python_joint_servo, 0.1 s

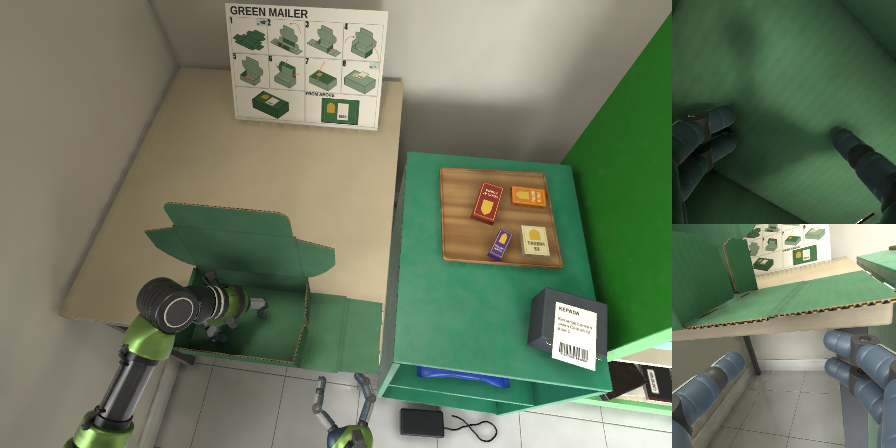R joints 29 -11 77 95 -86 -18, 509 -220 -30, 96 27 -3, 27 -96 -11, 60, tips 0 -39 146, 12 38 146, -12 39 147. L joints -18 20 87 24 -76 142, 595 7 19, 0 1 -100, 55 -84 -1, 72, tips 0 45 146, 12 -44 147, -12 -44 147. Torso joints 511. Base. Camera 391 -256 859, 49 9 -87, 12 -99 -4
right.servo_j([0.498, -0.185, 1.346, 1.657, -1.499, -0.308])
right.gripper.move(0.060)
right.move_thumb(0.000, -0.039, 0.146)
right.move_index(0.012, 0.038, 0.146)
right.move_middle(-0.012, 0.039, 0.147)
left.servo_j([-0.315, 0.351, 1.523, 0.424, -1.322, 2.478])
left.gripper.move(0.072)
left.move_thumb(0.000, 0.045, 0.146)
left.move_index(0.012, -0.044, 0.147)
left.move_middle(-0.012, -0.044, 0.147)
torso.move(0.511)
base.move(0.000, 0.000, 0.000)

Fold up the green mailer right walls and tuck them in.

right.servo_j([0.338, -0.230, 1.393, 1.827, -1.178, -0.393])
right.move_thumb(0.000, -0.040, 0.145)
right.move_middle(-0.012, 0.038, 0.147)
left.servo_j([-0.311, 0.339, 1.500, 0.437, -1.290, 2.458])
left.gripper.move(0.069)
left.move_thumb(0.000, 0.047, 0.146)
left.move_index(0.012, -0.039, 0.147)
left.move_middle(-0.012, -0.042, 0.148)
torso.move(0.510)
